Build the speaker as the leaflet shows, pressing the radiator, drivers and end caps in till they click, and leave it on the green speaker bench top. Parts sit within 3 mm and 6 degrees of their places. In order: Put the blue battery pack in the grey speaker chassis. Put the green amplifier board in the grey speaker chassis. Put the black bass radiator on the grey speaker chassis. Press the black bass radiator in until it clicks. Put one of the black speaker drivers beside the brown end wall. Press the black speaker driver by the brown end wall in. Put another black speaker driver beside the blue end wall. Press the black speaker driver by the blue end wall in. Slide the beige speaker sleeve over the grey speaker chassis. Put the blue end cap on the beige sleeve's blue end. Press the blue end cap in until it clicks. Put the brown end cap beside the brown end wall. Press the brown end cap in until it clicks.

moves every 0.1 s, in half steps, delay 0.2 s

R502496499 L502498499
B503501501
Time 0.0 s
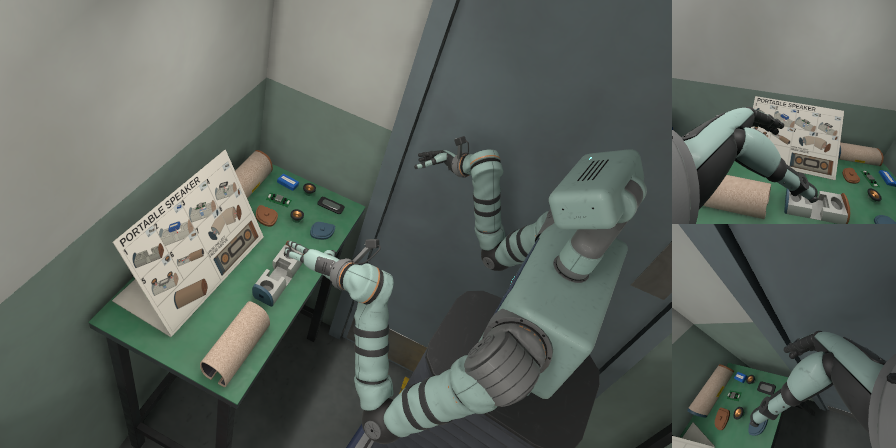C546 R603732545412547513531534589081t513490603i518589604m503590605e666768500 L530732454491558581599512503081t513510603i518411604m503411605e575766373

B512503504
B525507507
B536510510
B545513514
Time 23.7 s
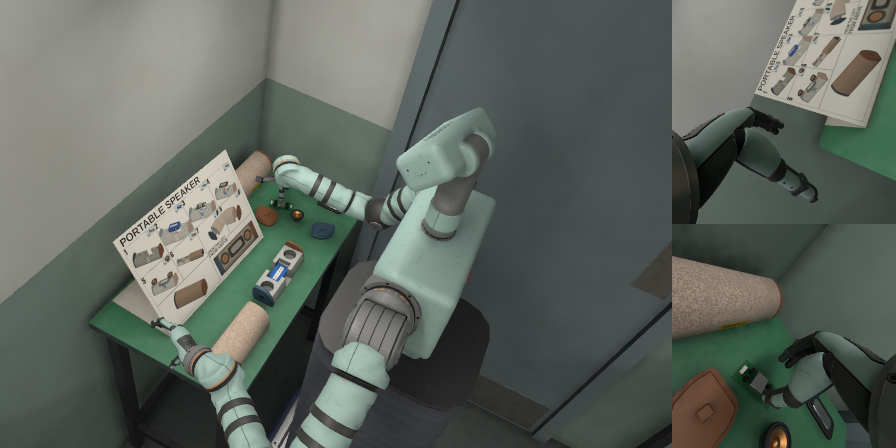C546 R514799568500600500511500599044t513511604i518568605m503568605e583764523 L455781414442579519546551428081t513510603i518411604m503411605e526741326

R501518502
R501536502498502501500
R503540500
R503536500t500504500i500497500m500498500
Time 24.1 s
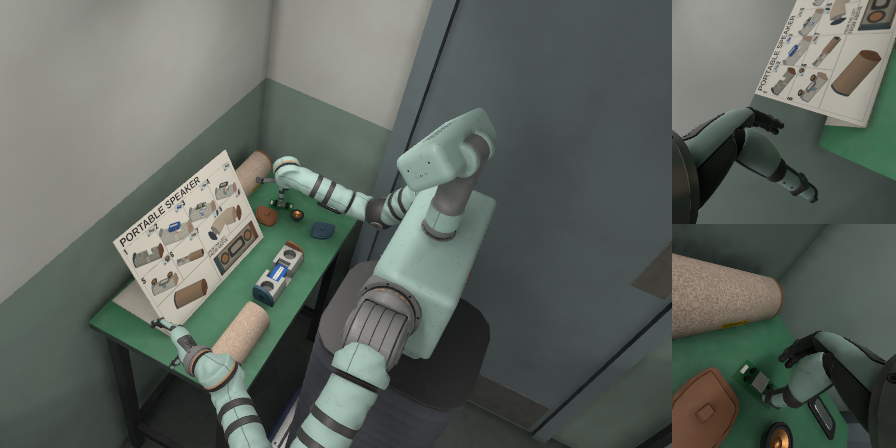C546 R514801568500600501511499599044t513511604i518568605m503568605e583764523 L455781414442579519546551428081t513510603i518411604m503411605e526741326

R503528500t500509500i500491500m500492500
R503520500t500513500i500488500m500488500
Rt500512500i500488500m500488500
R502500499t500506500i500494500m500495500
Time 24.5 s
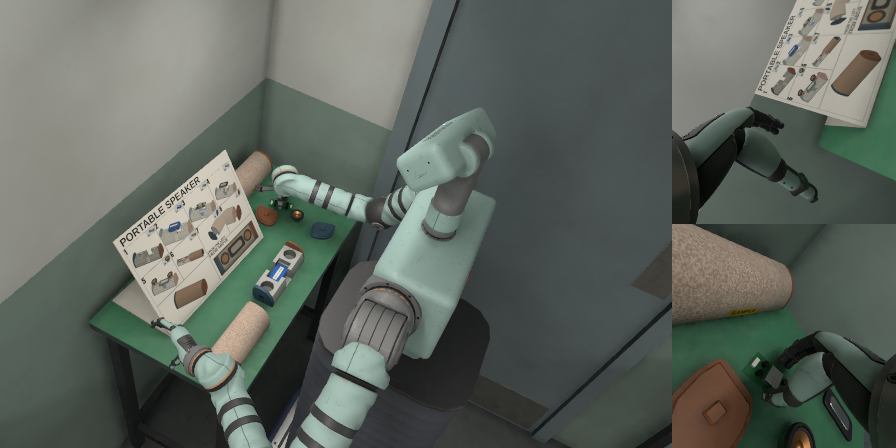C546 R514809568500600500512500599038t513514605i517564606m503565605e583764523 L455781414442579519546551428081t513510603i518411604m503411605e526741326

Rt500499500i500498500m500501500
Rt501507498i500495498m500499499
Rt501514496i500490497m500496499
Rt502520494i500487496m500494498
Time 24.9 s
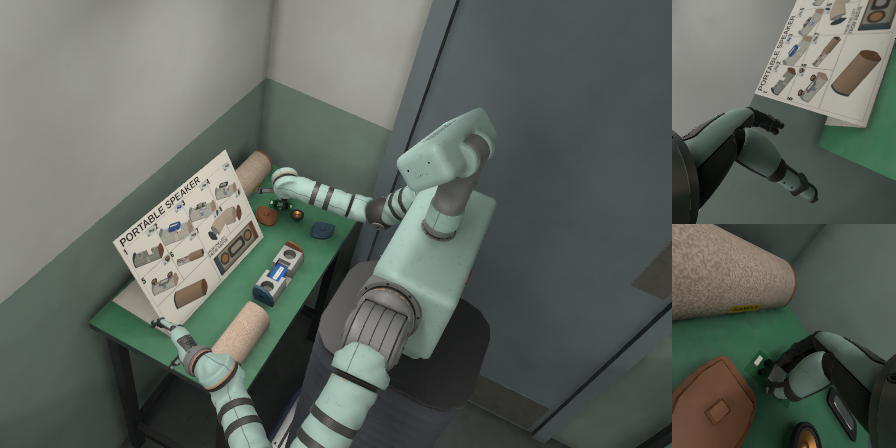C546 R514811568500600500512500599023t512521605i518556606m503557605e583764523 L455781414442579519546551428081t513510603i518411604m503411605e526741326

Rt502518494
R503498500t502519494i499487496m500494498
hold
hold
hold
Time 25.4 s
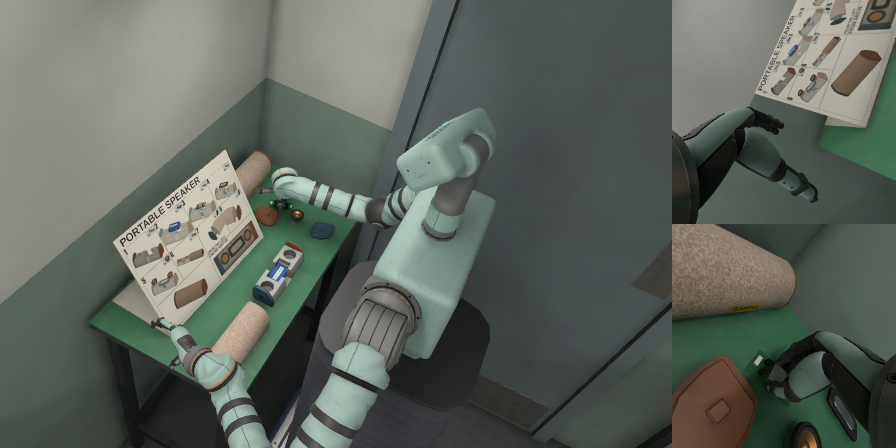C546 R514811568500600500512500599020t513523604i518555605m503556605e583764523 L455781414442579519546551428081t513510603i518411604m503411605e526741326

R502472499500498500500e502498506
R502442496500496500500
R501420492500494500500
R502408483499492498500
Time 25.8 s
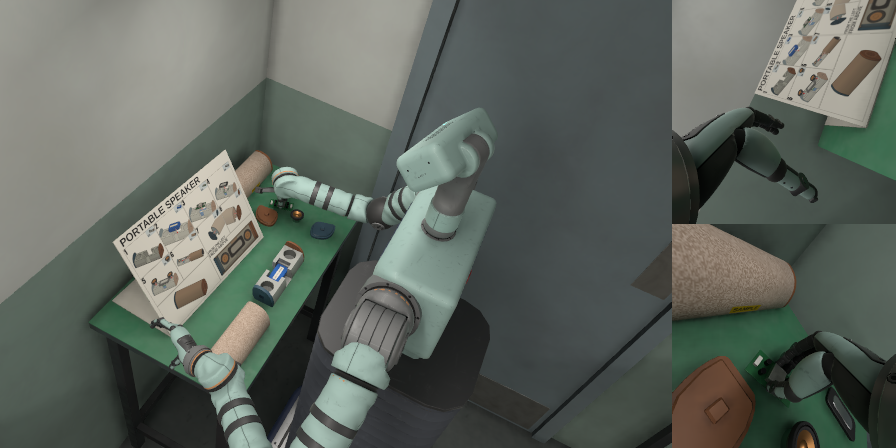C546 R514809568500600500512500599020t513523604i518555605m503556605e584764523 L455781414442579519546551428081t513510603i518411604m503411605e526741326

R502410465499484498500
R503424443502472499500e508512481
R505454421502460499500e526516481
R506480404500454500500e537520479
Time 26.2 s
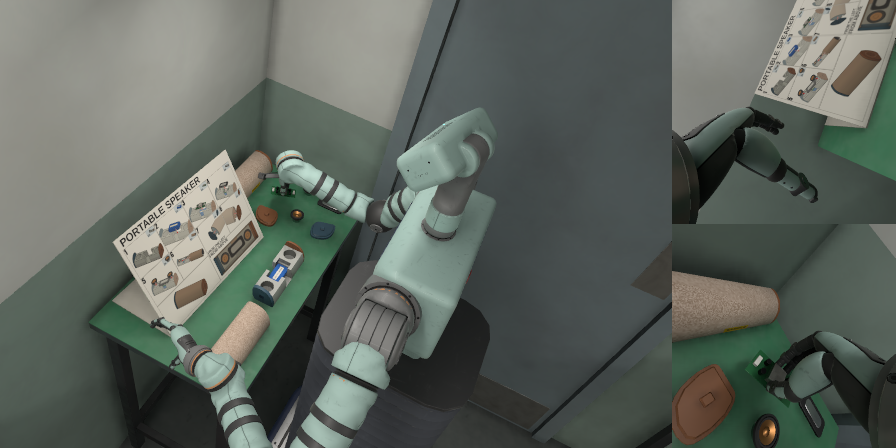C546 R514790563500600499504501600020t513523604i518555605m503556605e583766520 L455781414442579519546551428081t513510603i518411604m503411605e526741326

R506492397498450501500e540518483
R506498397499448498500e539514488
R506500397499448498500e535508492
R504500395497448500500e530506496
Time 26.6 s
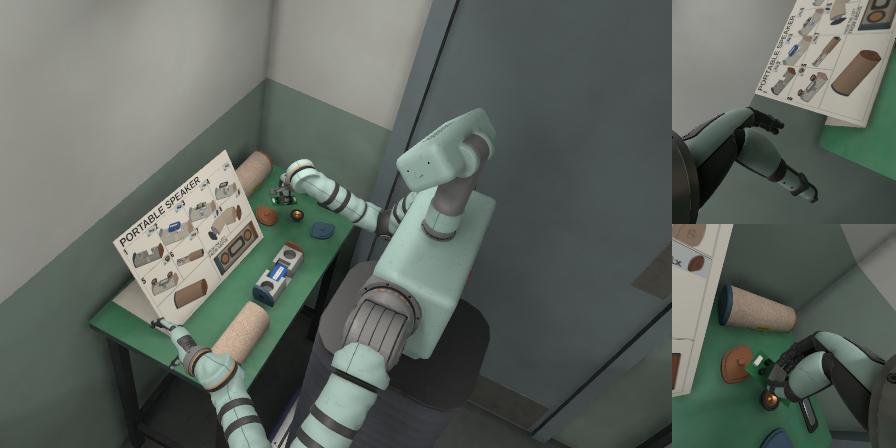C546 R515784544500600501470499596020t513523604i518555605m503556605e591770516 L455781414442579519546551428081t513510603i518411604m503411605e526741326

R504500395497448500500e524504501
R504500395497448500500e518502503
R506498397497448500500e511498504
R505504400497450500500e506498508
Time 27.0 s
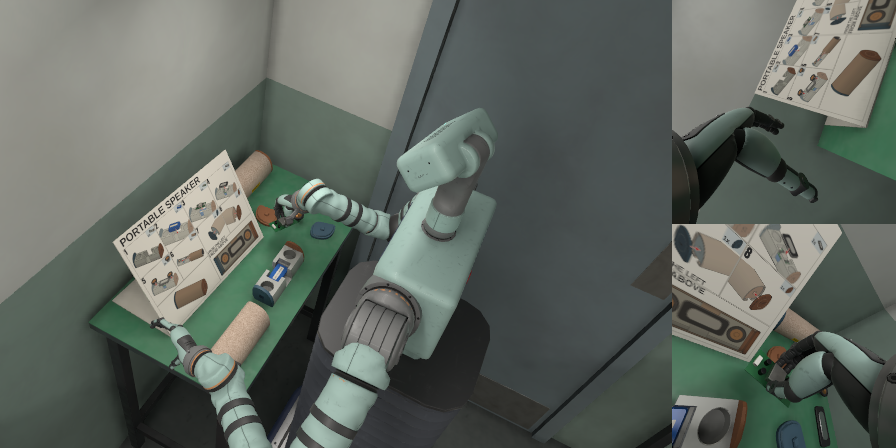C546 R516784521500600501436500577020t513523604i518555605m503556605e598771515 L455781414442579519546551428081t513510603i518411604m503411605e526742326

R505530415497460500500e508494516
R503556438497470500500
R504560463497480500500
R503552485
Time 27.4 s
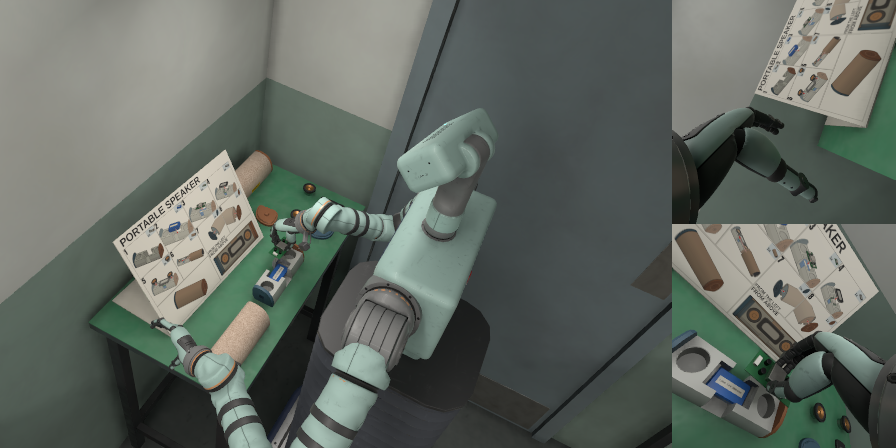C546 R516787500500600500413500550020t513523604i518555605m503556605e600771517 L455781414442579519546552428081t513510603i518411604m503411605e526741326

R502530496
hold
hold
hold
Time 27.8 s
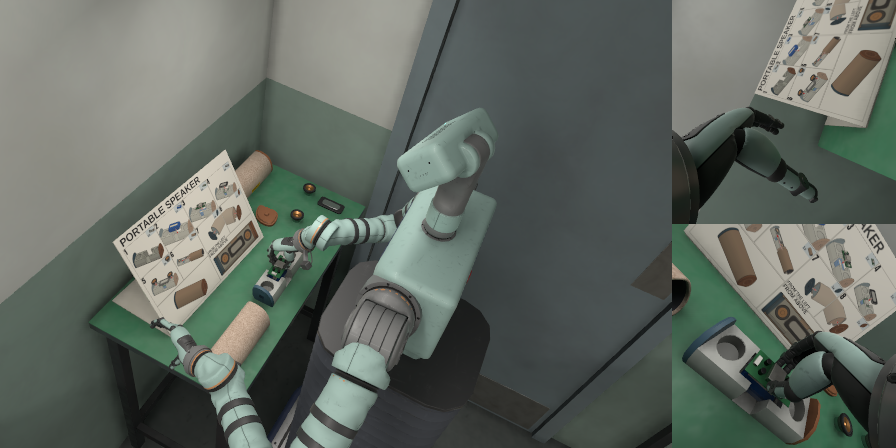C546 R516798495501600500409501542020t513523604i518555605m503556605e602770520 L455781414442579519546551428081t513510603i518411604m503411605e526741326

R500504500500500487500
R498510501502500475500
R498508501503500482500
R500506500
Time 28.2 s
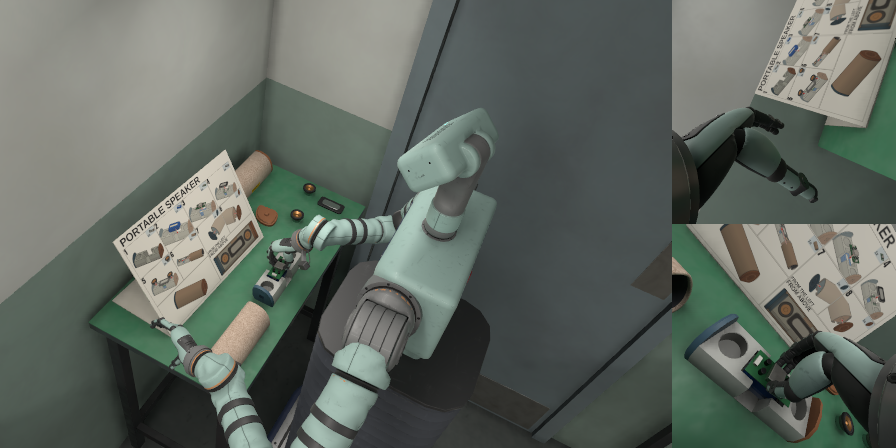C546 R516799495507600500410507542020t513523604i518555605m503556605e601770519 L455781414442579519546551428081t513510603i518411604m503411605e526741326

R500502497
R500498497498500501500
R503500500491500505500
R504502505485500507500
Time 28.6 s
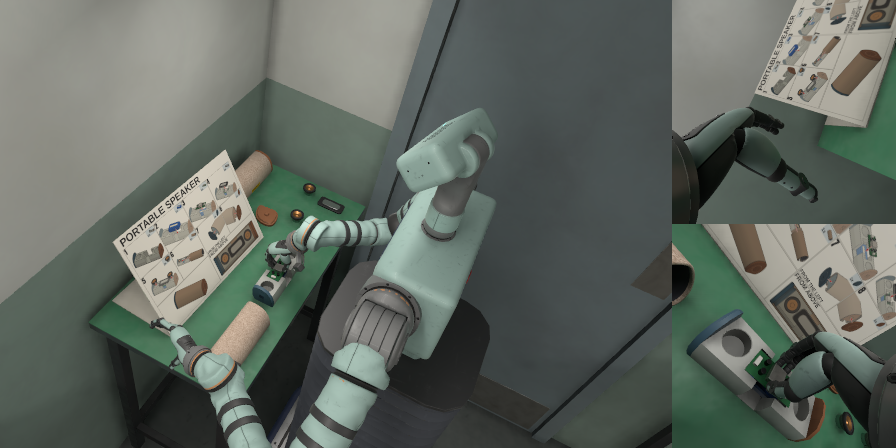C546 R516801494513599501410511542020t513523604i518555605m503556605e597771516 L455781414442579519546551428081t513510603i518411604m503411605e526741326

R501500504
R498500504497500503500e499496511
R500502503501500504500e503496510
R504504499505500509500e512498508
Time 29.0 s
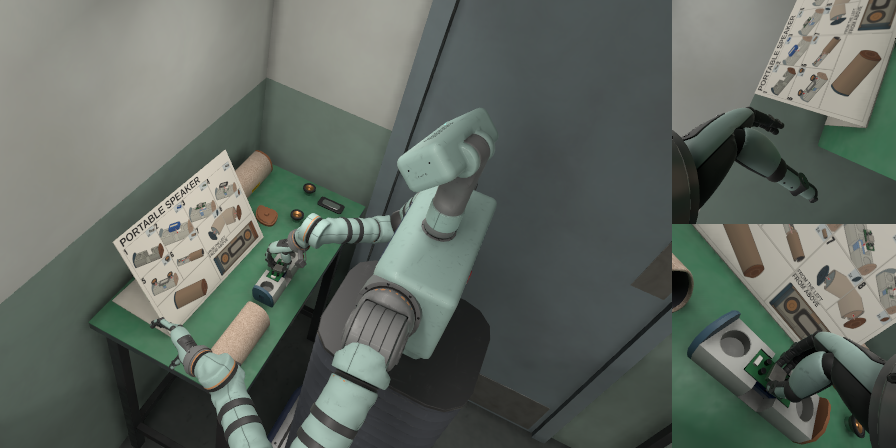C546 R516802495509599494410511542020t513523604i518555605m503556605e599770518 L455781414442579519546551428081t513510603i518411604m503411605e526741326

R506508498506500513500
R506512501506500513500
R506510501502500509500
R503506500t501514496i499490497m501495499
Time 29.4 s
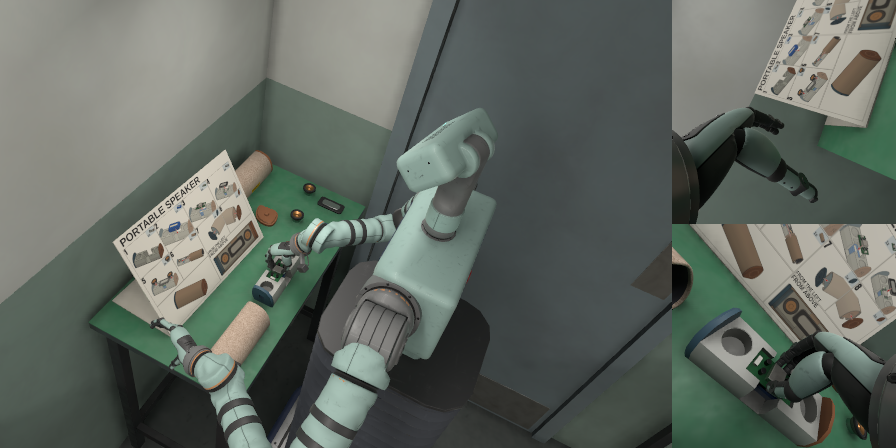C546 R516804495502600497409503542020t513523604i518555605m503556605e601769520 L455781414442579519546551428081t513510603i518411604m503411605e526741326

Rt500505499i500497499m500498499
Rt500499500i500501500m500501500
Rt500499500i500502500m500502500
Rt500499500i500502500m500502500
Rt500498500i500503500m500503500
Rt500495500i500507500m500506500
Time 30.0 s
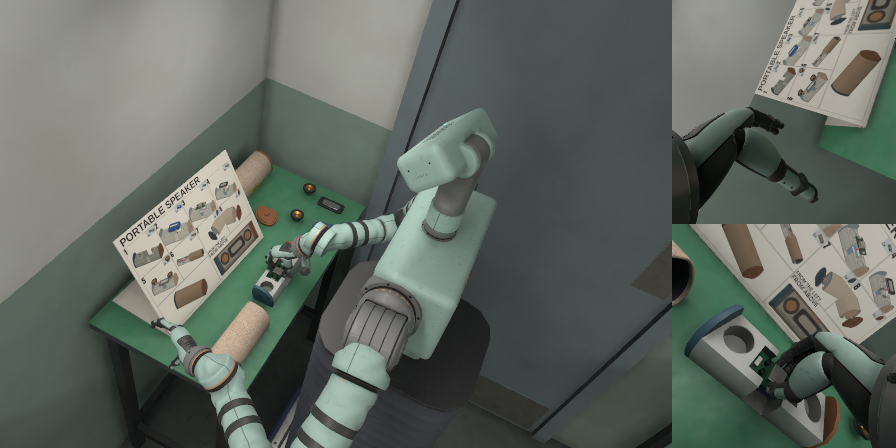C546 R516805495500600497409501542024t512521605i517556605m503557605e603769521 L455781414442579519546552428081t513510603i518411604m503411605e526741326

Rt500494500m500508501
Rm500508501
Rm500503500
Rt501499500m500499500
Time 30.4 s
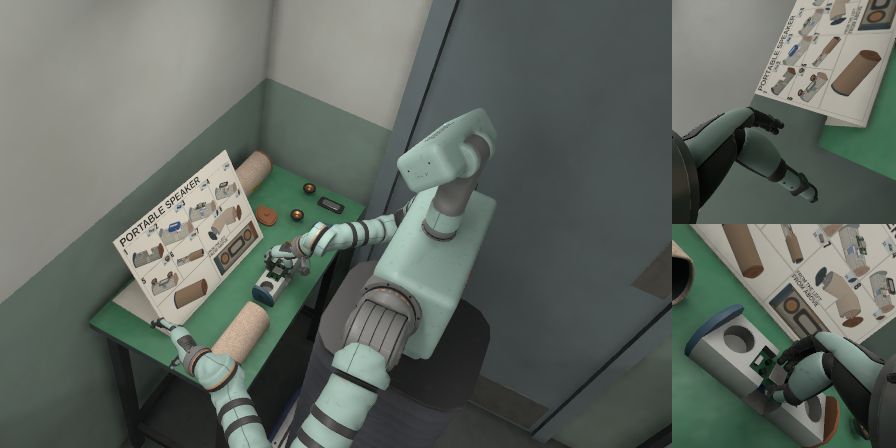C546 R516805495500600497409501542035t512516605i517563605m503564605e603769521 L455781414442579519546552428081t513510603i518411604m503411605e526741326

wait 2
R504470502501502502500
R508444506502504506500t500498500i500503500m500502500
R516440523504514517500t500492500i500508500m500508500
R527446542508524532500t500488500i500512500m500512500e552496509
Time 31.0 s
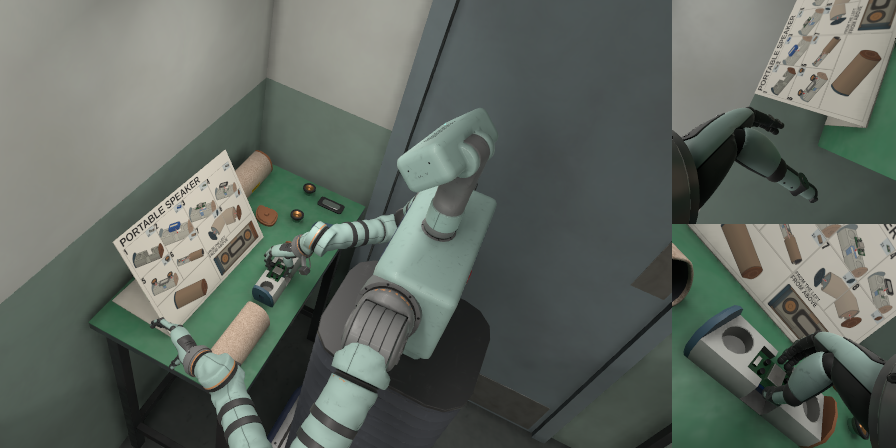C546 R516803495499600498409500543037t513515605i517564605m503564605e603769520 L455781414442579519546551428081t513510603i518411604m503411605e526741326

R538460559510534541500i500510500e575490516
R544472570508540545500e587486508
R548480580505546540500t500497500e586486497
R550486589500550531500e573490484
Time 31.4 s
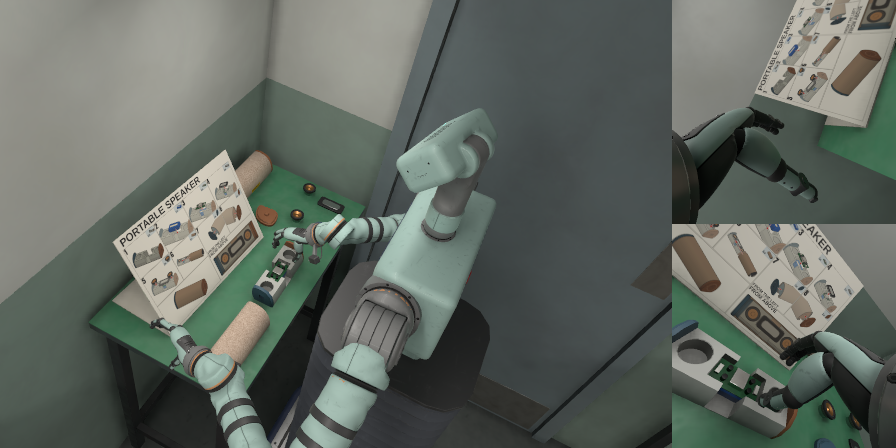C546 R520792503479598505420480557057t513505605i518574605m503574605e614769522 L455781414442579519546552428081t513510603i518411604m503411605e526742326

R549492594498552520500e554498474
R548496596496554511500e534506466
R548498596494554505500e519510463
R548498596493554504500e508512462
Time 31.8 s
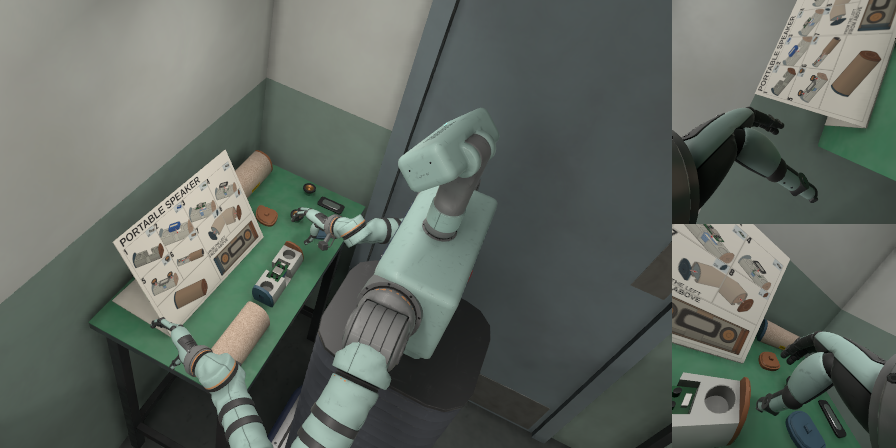C546 R530788523461590517452464580062t513502605i518576605m503576605e630767519 L456781414441579519546552428081t513510603i518411604m503411605e526741326

R548502596490554503500e494514464
R546508597486554499500e479516468
R545514598480554491500e457520473
R543522597473552486500e437522480
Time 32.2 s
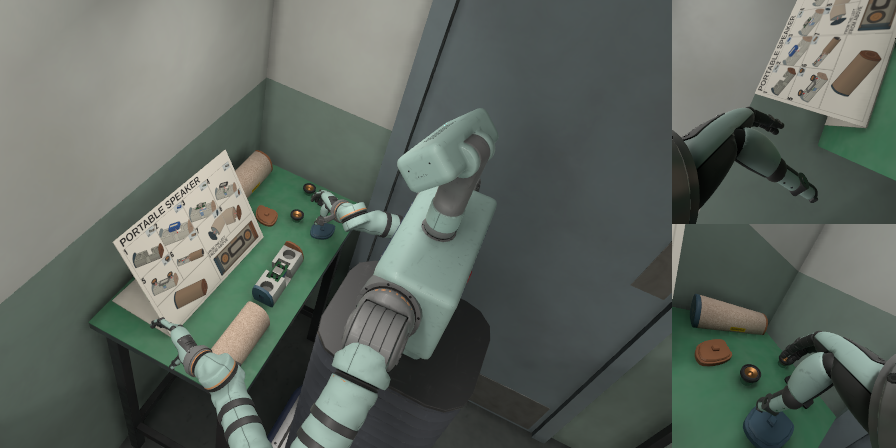C546 R540789544466591525489470595062t513502605i518576605m503576605e632769512 L455781414442579519546552428081t513510603i518411604m503411605e526741326

R539530592468550480500e417520488
R535532583467544475500e403514502
R527528564470534476500e412504510
R519522542478526479500e432498515
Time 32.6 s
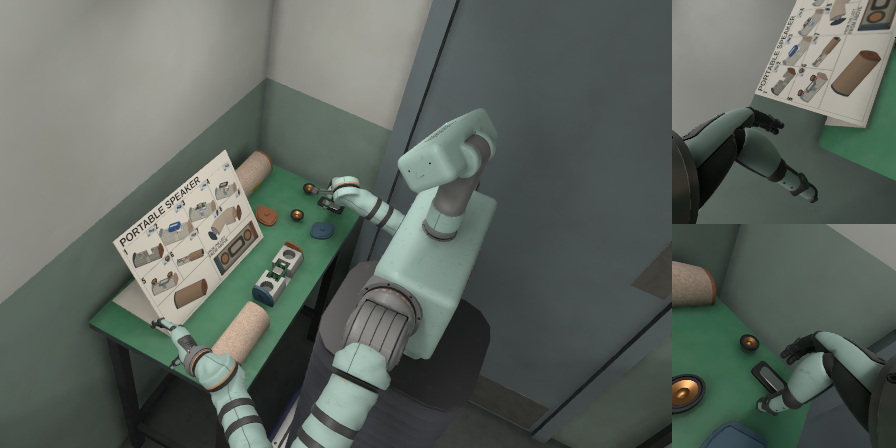C546 R550794565484597516524488596062t513502605i518576605m503576605e619773508 L456781414442579519546552428081t513510603i518411604m503411605e526741326

R509510521488514489500e462496511
R505502506
hold
hold
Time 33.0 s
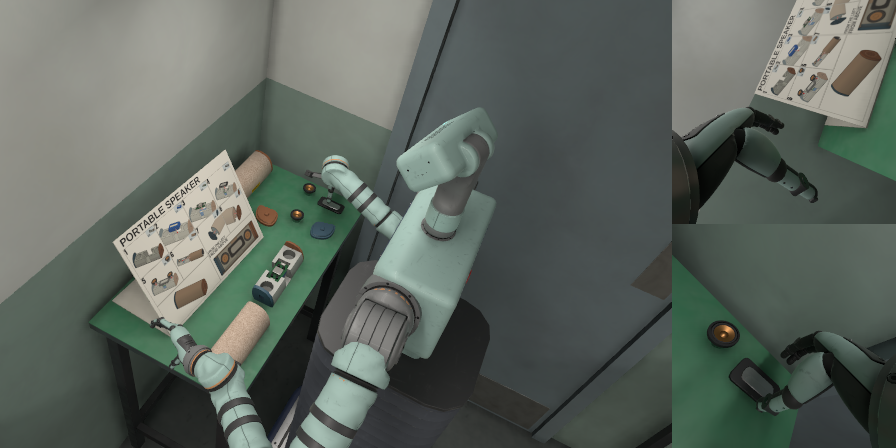C546 R555799574499600500542500591062t513502605i518576605m503576605e605773510 L455781414442579519546551427081t513510603i518411604m503411605e526741326

R500520500499500498500
R498540501
R500544500
R503540500t500502500i500497500m500497500
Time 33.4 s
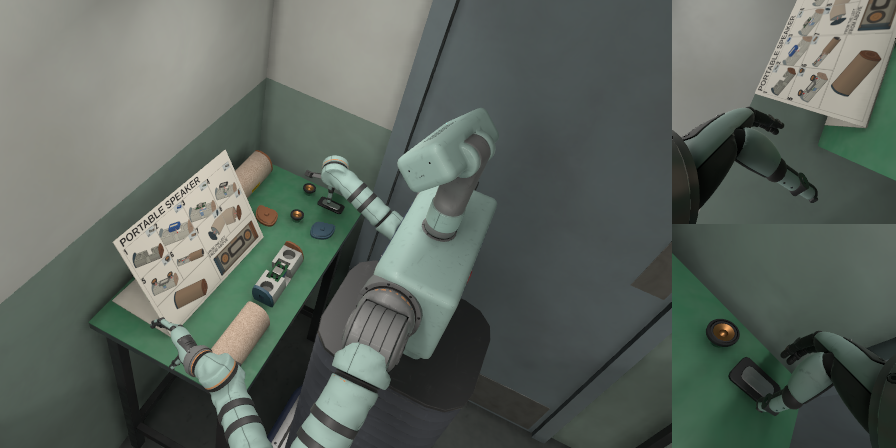C546 R555801574500600500542500591062t513502605i518576605m503576605e605773511 L455781414442579519546552428081t513510603i518411604m503411605e526741326

R503530500t500507500i500492500m500492500
R503520500t500511500i500488500m500488500
R503510500t500511500i500488500m500488500
Rt500510500i500495500m500495500
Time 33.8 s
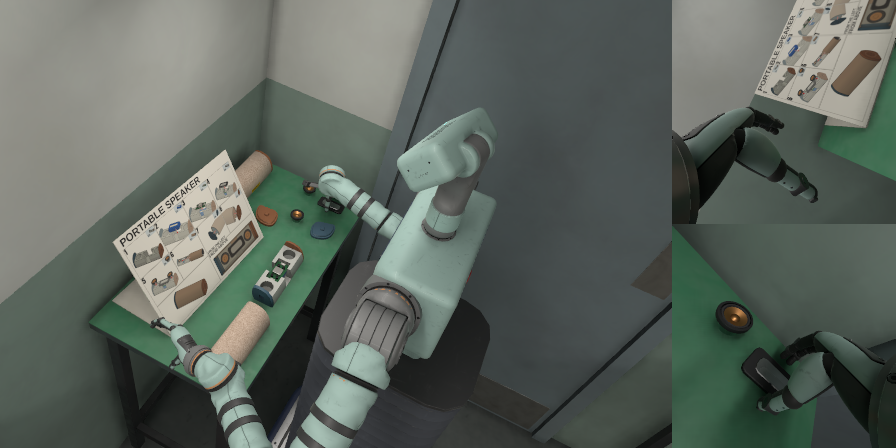C546 R555810574500600500542500591057t513504605i517573605m503573605e607773511 L455781414442579519546551428081t513510603i518411604m503411605e526741326

R502502499t500503500i500496500m500495500
Rt500503499m500499499
Rt501513498i500490498m500495499
Rt501522496i500485497m500493498
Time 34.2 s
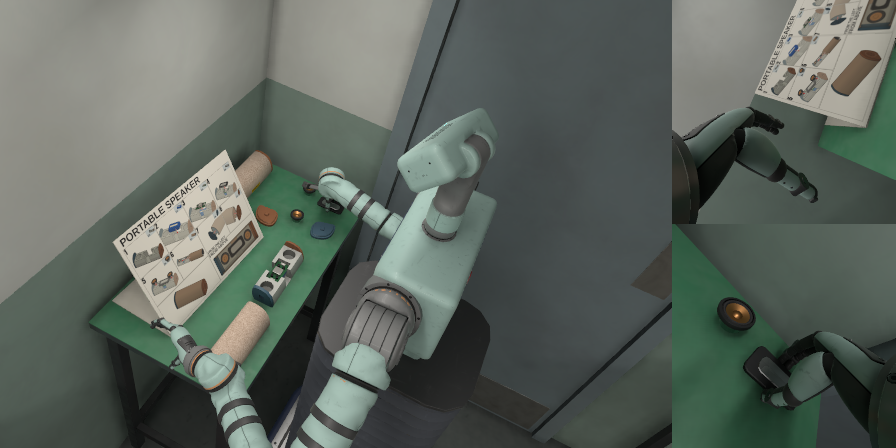C546 R555811574500600500542500591040t513511605i518564606m503564605e607773511 L455781414442579519546552428081t513510603i518411604m503411605e526741326

Rt501523495i500484496m500492498
Rt502525494i499483496m501490498
Rt502525494i499483496
hold
R500498500500498500500
R498478494500496500500e501500502
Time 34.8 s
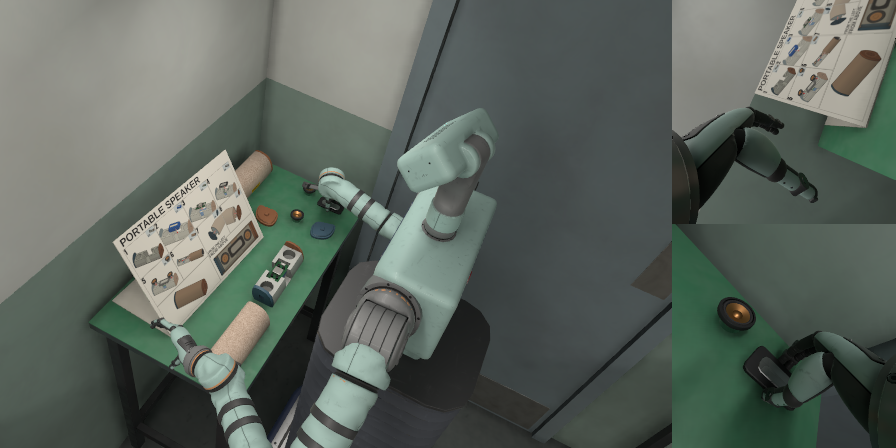C546 R555811574500600500542500591037t513513604i517562605m504563605e607773511 L455781414442579519546552428081t513510603i518411604m503411605e526741326

R493452485500492500500e498502494
R484438464500480500500e499504483
R474434444500468500500e505506478
R467438429500460500500e511504485
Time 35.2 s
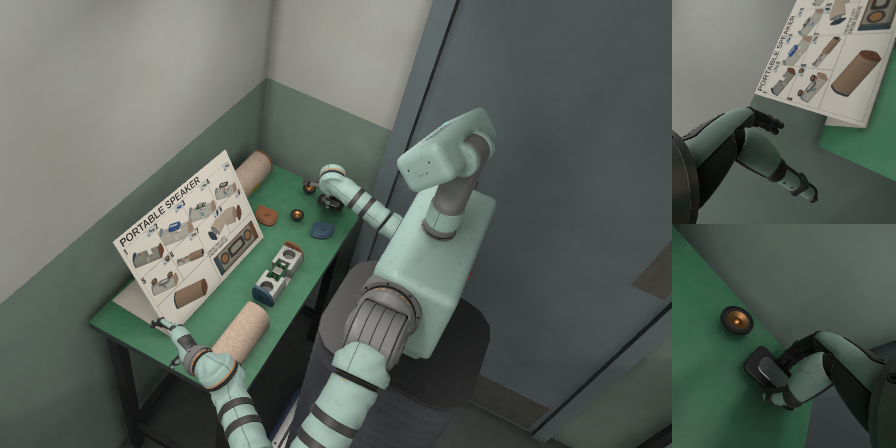C546 R553805572500600500537500593037t513513605i517562605m504563605e608773511 L455781415442579519546551427081t513510603i518411604m503411605e526741326

R464446421499456498500e512502490
R463462417499454498500e512502490
R460474414498452501500e514502491
R457486411498448501500e514500499
